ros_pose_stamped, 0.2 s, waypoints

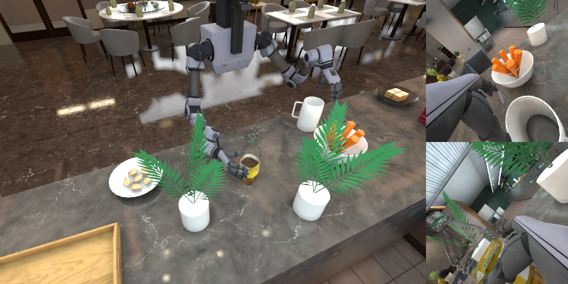R 669 -246 126, 52 85 0, 85 -52 0, 96, tips 15 -12 123, 26 105 124, 5 106 125, -16 106 122, -40 102 103. L 492 367 233, 0 0 -100, -100 0 0, 96, tips 15 12 123, 26 -105 124, 5 -106 125, -16 -106 122, -40 -102 103. Base. Camera 1257 -662 883, -69 30 -66, 42 91 -2
right_pose: {position: {x: 0.6690, y: -0.2460, z: 0.1264}, orientation: {x: -0.617, y: -0.346, z: -0.617, w: 0.345}}
right_gripper: {position: 0.0960}
right_thumb: {thumb_x: 0.0150, thumb_y: -0.0121, thumb_z: 0.1231}
right_index: {index_x: 0.0259, index_y: 0.1054, index_z: 0.1244}
right_middle: {middle_x: 0.0050, middle_y: 0.1063, middle_z: 0.1253}
right_ring: {ring_x: -0.0161, ring_y: 0.1062, ring_z: 0.1217}
right_little: {little_x: -0.0397, little_y: 0.1020, little_z: 0.1032}
left_pose: {position: {x: 0.4921, y: 0.3675, z: 0.2332}, orientation: {x: -0.707, y: 0.707, z: 0.000, w: 0.000}}
left_gripper: {position: 0.0960}
left_thumb: {thumb_x: 0.0150, thumb_y: 0.0120, thumb_z: 0.1231}
left_index: {index_x: 0.0259, index_y: -0.1054, index_z: 0.1244}
left_middle: {middle_x: 0.0050, middle_y: -0.1062, middle_z: 0.1253}
left_ring: {ring_x: -0.0161, ring_y: -0.1063, ring_z: 0.1217}
left_little: {little_x: -0.0397, little_y: -0.1020, little_z: 0.1032}
base: {forward: 0.0000, left: 0.0000, turn_left: 0.000}

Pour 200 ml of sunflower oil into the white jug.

right_pose: {position: {x: 0.6832, y: -0.2225, z: 0.1262}, orientation: {x: -0.618, y: -0.346, z: -0.616, w: 0.344}}
right_thumb: {thumb_x: 0.0150, thumb_y: -0.0120, thumb_z: 0.1231}
left_pose: {position: {x: 0.4922, y: 0.3676, z: 0.2332}, orientation: {x: -0.707, y: 0.707, z: 0.000, w: 0.000}}
left_thumb: {thumb_x: 0.0150, thumb_y: 0.0119, thumb_z: 0.1231}
base: {forward: 0.0000, left: -0.0001, turn_left: 0.000}
